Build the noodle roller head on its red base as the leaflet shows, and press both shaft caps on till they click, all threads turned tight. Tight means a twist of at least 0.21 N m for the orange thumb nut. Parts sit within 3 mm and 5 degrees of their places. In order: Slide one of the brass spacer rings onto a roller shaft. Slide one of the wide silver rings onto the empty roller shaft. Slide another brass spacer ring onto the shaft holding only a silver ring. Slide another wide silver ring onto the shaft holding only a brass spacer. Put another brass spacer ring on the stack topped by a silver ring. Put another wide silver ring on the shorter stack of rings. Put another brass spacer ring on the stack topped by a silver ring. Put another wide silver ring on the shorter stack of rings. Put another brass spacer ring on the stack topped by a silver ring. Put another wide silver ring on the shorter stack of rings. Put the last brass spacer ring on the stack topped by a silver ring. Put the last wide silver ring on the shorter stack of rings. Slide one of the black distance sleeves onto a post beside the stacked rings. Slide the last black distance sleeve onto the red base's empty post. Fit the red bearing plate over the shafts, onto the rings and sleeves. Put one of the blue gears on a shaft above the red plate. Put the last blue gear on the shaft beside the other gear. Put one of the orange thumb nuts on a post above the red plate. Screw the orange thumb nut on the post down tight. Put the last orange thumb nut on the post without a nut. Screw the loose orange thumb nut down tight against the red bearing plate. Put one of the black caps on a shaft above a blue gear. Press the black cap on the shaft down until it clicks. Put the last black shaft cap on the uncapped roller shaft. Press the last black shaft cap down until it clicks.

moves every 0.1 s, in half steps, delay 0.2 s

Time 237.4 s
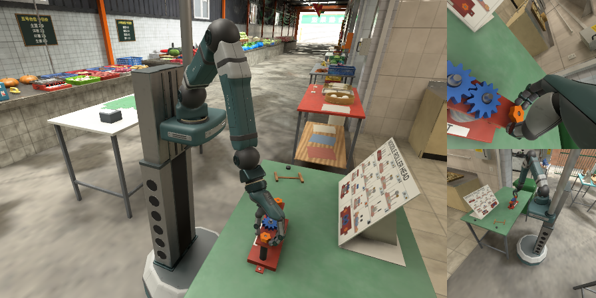C526 R532638379483597482573500432026t515526625i525568626m507567626e499506439

Rt501510497i498492498m500496498
Rt502522493i498487496m499491496
Rt503531488i498482494m499487493
Rt504532488i498481494m499486493
Rm500485493
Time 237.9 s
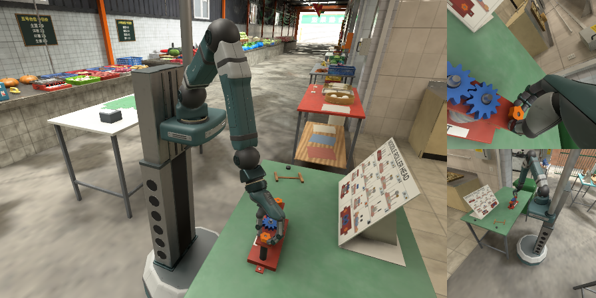C526 R532638379483597482573500432023t515527625i524565626m506565626e499506439

hold
Rt503530489i497484495m499486494
R500500500505506497500
R498500500510518492500t503528490i497485496m499487495
R496500497513524486500
R496500497513526486500t505526491i497487496m500488495
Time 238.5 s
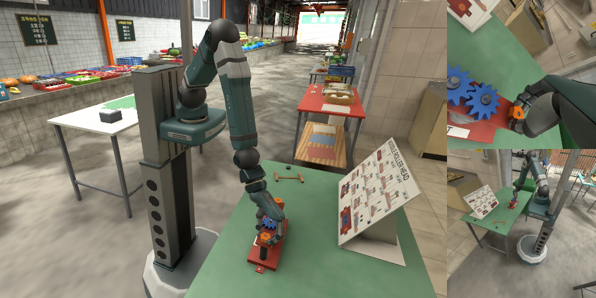C526 R532638379485598486569500427021t513528624i525564626m506565625e498506439

R496500497513528486500
R496500497513528484500t507524492i497488496
R494500497511528484500m499488495
R494500497509528483500t508523492
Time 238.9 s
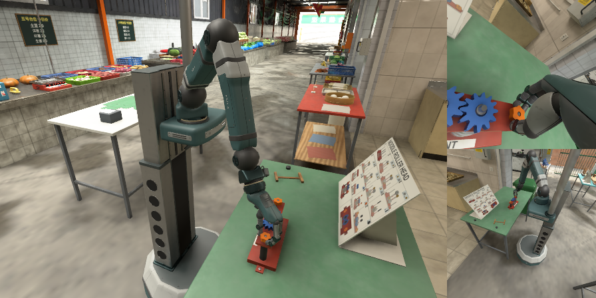C526 R532638379495600497553500415021t511528624i525564626m506565625e498506438

R494500497509528483500
R494500497509528483500t509524492
R494500499507528483500t510525492
R494500499505528481500t510526491i497487495m500487495
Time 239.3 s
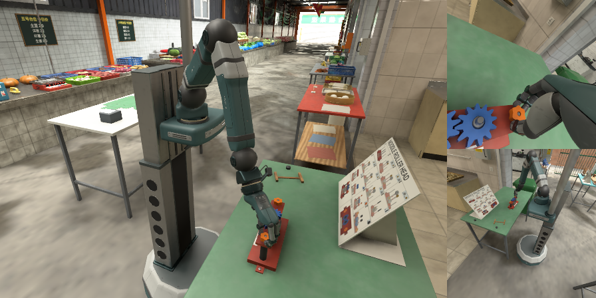C526 R532638379507600504535501406021t511528624i525564626m506565625e497507438

R494500499505528481500t511527491
R494500501505528481500
R494500501503520484500i497486495
R496500499501510492500
